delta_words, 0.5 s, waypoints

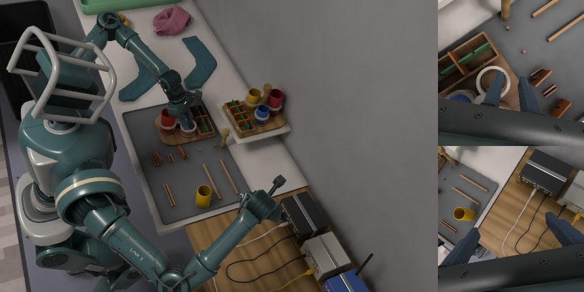R 249 1089 650, 19 86 47, 92 1 -40, 110. L 24 1264 1113, 36 92 -16, -41 0 -91, 26. Base. Camera 1369, 9 78 62, 99 -11 0

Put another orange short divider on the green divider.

R right 0 L left 17 down 13 near 39 tipaway 1 cw 21 tipleft 2 B500500500
